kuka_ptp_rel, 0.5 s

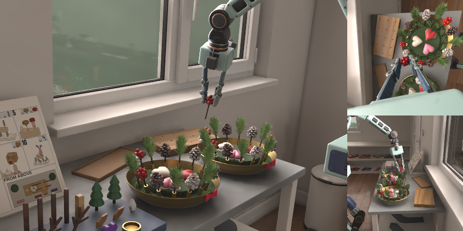R joints -16 25 -6 103 -15 43 93, 561 41 243, 21 -19 -96, -93 -33 -14, 28. Torso joints 352. Base. Camera -306 1209 596, 63 -72 -28, -74 -67 6

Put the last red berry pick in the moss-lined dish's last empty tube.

PTP_REL {A1 -9.95, A2 -13.39, A3 1.18, A4 18.84, A5 -3.64, A6 -7.13, A7 12.34}
GRIP(24.6)
